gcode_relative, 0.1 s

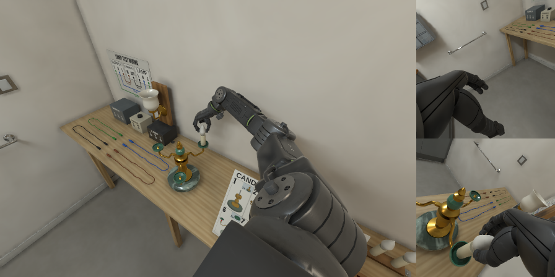R 520 -570 1073, -2 1 -100, 91 40 -1, 24, tips 13 20 104, 20 56 105, 5 57 105, -8 35 47, -18 35 42. L 403 300 1098, 0 -27 -96, -100 -1 0, 65, tips 13 -1 104, 20 -78 106, 5 -78 105, -8 -34 55, -18 -33 50. Base. Head -53 41. Camera 104 -68 1594, 45 -60 -66, -79 -61 0

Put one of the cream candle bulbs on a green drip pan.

T1 G91 G1 X-0.5 Y-0.1 Z-0.8 A0.0 B0.0 C0.0 S9.1
T2 G91 G1 X-0.5 Y0.3 Z0.1 A0.0 B0.0 C0.0 S65.0
